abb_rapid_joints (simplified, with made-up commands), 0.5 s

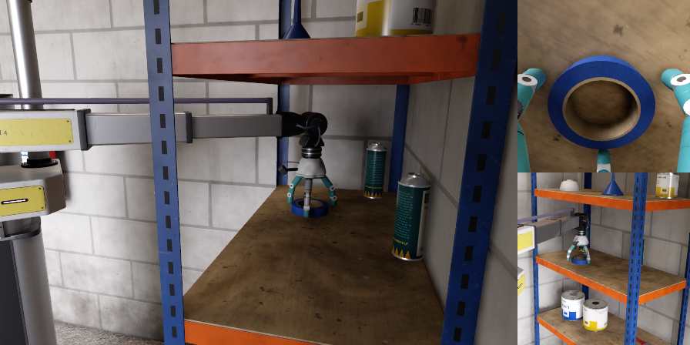R joints -75 228 228 0 -89 -60, 277 871 20, 0 1 -100, -71 71 1, 139, tips 0 -78 146, 67 39 147, -67 39 147. Torso joints 735. Camera 1119 204 361, -85 49 -22, 50 87 0
MoveAbsJ [-75.3,228.4,228.5,0.2,-89.3,-59.8], v10, fine, tool0;
g_MoveTo 138.7;
Set_thumb [0.0,-77.9,146.4];
Set_index [66.7,38.6,146.6];
Set_middle [-66.7,38.6,146.6];
Set_torso [734.8];

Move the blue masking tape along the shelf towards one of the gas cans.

MoveAbsJ [-75.4,228.6,228.7,0.1,-89.5,-59.8], v10, fine, tool0;
g_MoveTo 115.4;
Set_thumb [0.0,-64.6,146.6];
Set_index [56.1,32.4,146.7];
Set_middle [-56.1,32.4,146.7];
